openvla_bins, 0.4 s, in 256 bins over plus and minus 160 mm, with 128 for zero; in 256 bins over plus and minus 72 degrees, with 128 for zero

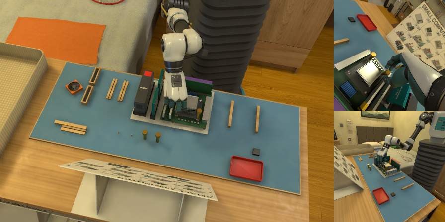R 40 -22 1237, -6 55 83, 15 83 -54, 22, tips 15 28 124, 24 65 125, 7 65 125, -10 39 65, -21 39 59. Base. Camera 1113, 5 -55 -83

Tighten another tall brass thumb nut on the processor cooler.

128 128 128 132 84 62 58 128 128 128 128 128 128 128 128 128 128 128 129 128 128 128 128 128 128
